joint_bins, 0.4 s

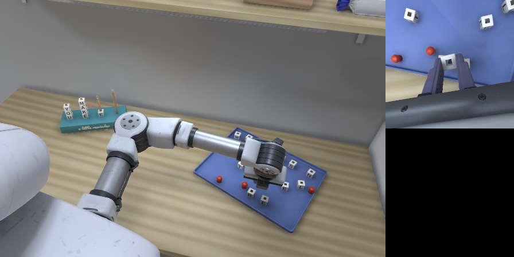R joints -17 97 88 105 107 91 -94, 728 -283 95, 41 4 -91, 10 -100 0, 21. Torso joints 570. Base. Camera 91 -289 867, 69 26 -68, 36 -93 2

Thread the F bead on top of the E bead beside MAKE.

82 130 122 148 124 125 141 0 128 128 128 128
